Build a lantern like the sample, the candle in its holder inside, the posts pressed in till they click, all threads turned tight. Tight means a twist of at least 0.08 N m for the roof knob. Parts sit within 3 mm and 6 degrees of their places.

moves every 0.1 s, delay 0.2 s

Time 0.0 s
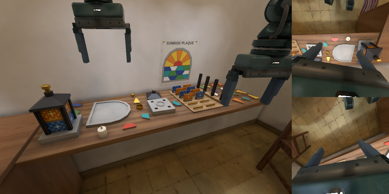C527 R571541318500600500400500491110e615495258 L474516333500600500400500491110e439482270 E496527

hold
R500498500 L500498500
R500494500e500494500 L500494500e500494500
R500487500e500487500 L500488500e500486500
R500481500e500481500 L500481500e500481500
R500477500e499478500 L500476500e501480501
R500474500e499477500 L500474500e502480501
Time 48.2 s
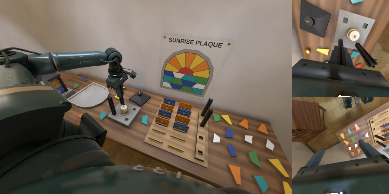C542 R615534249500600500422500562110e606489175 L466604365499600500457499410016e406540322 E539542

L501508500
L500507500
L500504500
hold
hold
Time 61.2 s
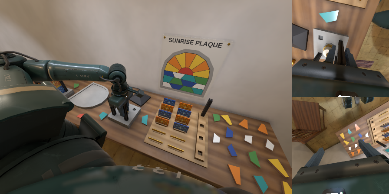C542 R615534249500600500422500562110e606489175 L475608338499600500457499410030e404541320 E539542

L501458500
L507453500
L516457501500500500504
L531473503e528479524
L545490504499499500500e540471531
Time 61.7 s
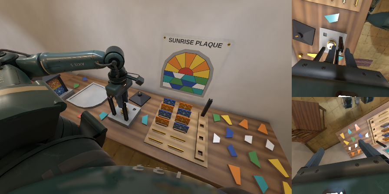C542 R615534249500600500422500562110e606489175 L478589338499600500457500410030e406538322 E539542

L552499505e547472531
L554502504500499500500
L554502504500499500500
L553502504
L553502504500499499500
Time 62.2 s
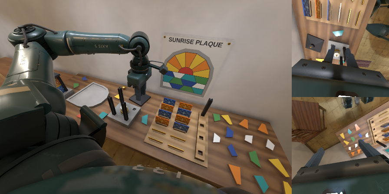C542 R615534249500600500422500562110e606489175 L502584340499600500458499409034e430525337 E539542

L553502505500499499500
L554502505500499499500
L554503504500499499500e553496504
L554502504500499499500e553496500
L553502504
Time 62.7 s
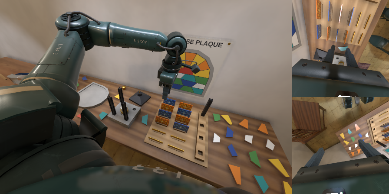C542 R615534249500600500421500562110e606489175 L533585344499600499460499408034e459521343 E539542

L553502504500499499500
L553503505
L553503505501499499500
L553502504
L551502504500499500500
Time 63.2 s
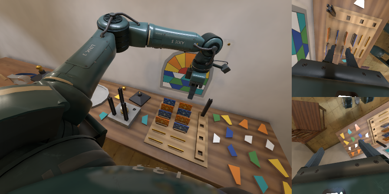C542 R615534249500600500422500562110e606489175 L561586346499600499462499408034e487523339 E539542

L546503504
L530509503
L514513502
L504512502
L500508501
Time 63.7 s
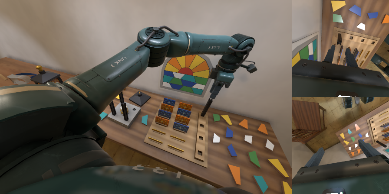C542 R615535249500600500422500562110e606489175 L580589348498600499463498407034e508529329 E539542

hold
hold
hold
hold
hold
L500507500
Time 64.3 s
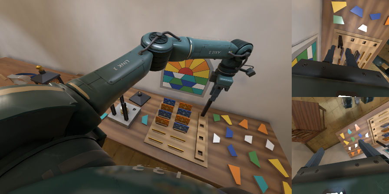C542 R615534249500600500422500562110e606489175 L580591348499600499462499407034e508530329 E539542

L500515500500499499500
L500524500
L500530500500500500500
L500534500
L500532500
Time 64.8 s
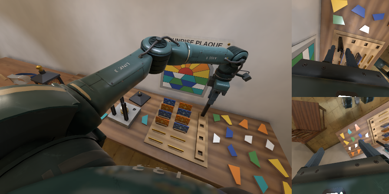C542 R615534249500600500422500562110e606489175 L580602348499600499463499407034e508535330 E539542

L500525500
L500516500
L500509500
L500504500
hold
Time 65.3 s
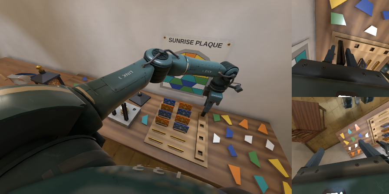C542 R615534249500600500422500562110e606489175 L580612348499600499463499407034e509541329 E539542

hold
L500500500500500500466
hold
hold
hold
hold
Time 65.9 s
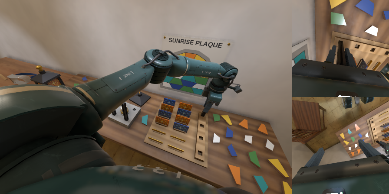C542 R615534249500600500422500562110e606489175 L580613348499600499463499407018e509541329 E539542

hold
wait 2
L500492500
L500481500
L497468500
L491461500
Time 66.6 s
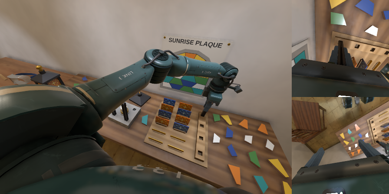C542 R615534249500600500422500562110e606489175 L580609348499600499463499407016e509539329 E539542

L476464502500501500500
L462474504e460476522
L453487505e453480522
L449496505499501501500
L448501505
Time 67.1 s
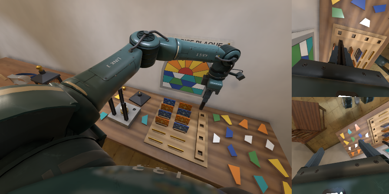C542 R615534249500600500422500562110e606489175 L569594349500600500462500408016e492527338 E539542

L448501505
L448502504500501500500
L448501505
L447501505500501501500
L448501505
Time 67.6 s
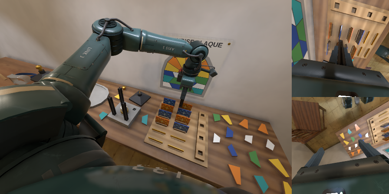C542 R615534249500600500422500562110e606489175 L541594351500600500460500408016e465525344 E539542

L448502505499501501500
L448502505e450502492
L448501505500501500500
L449500504500501500500
L449501505500501501500
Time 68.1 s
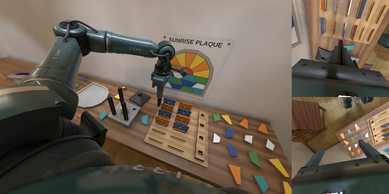C542 R615534249500600500422500562110e606489175 L513594353500600499459499409016e438527341 E539542

L450502505500501501500
L456509504
L465517503500501500500
L479520502
L492518501
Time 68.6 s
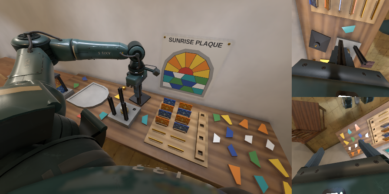C542 R615534249500600500422500562110e606489175 L488597355500600500457500410016e416534331 E539542

L499512500
L501507500
L501504500
hold
L500501500
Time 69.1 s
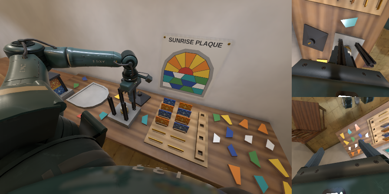C542 R615534249500600500422500562110e606489175 L484604355499600500457500410016e415536330 E539542

hold
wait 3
L500503501
L500506501
L500508501
L500506500
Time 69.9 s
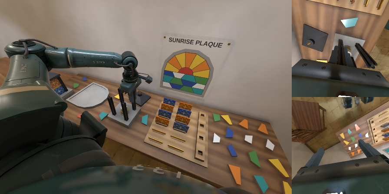C542 R615534249500600500422500562110e606489175 L484605356499600500457500410016e415536330 E539542

L500503500
L500501500
hold
hold
L500504500
L500507500
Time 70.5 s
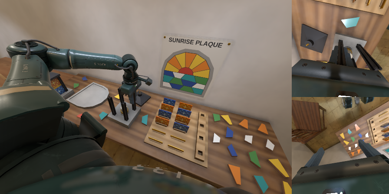C542 R615534249500600500422500562110e606489175 L484607356499600500457500410016e416536331 E539542

L500509500
L500509500
L500510500
hold
hold
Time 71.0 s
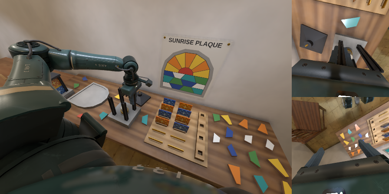C542 R615534249500600500422500562110e606489175 L485609356499600500457500410016e416537332 E539542

L499504500
L499501500499500500514
L499500500
hold
hold
hold
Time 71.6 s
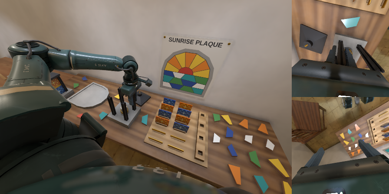C542 R615534249500600500422500562110e606489175 L484609356499600499456499410030e416537331 E539542

hold
L500491500
L500481500
L501469500
L501460500e497490497
L505455498
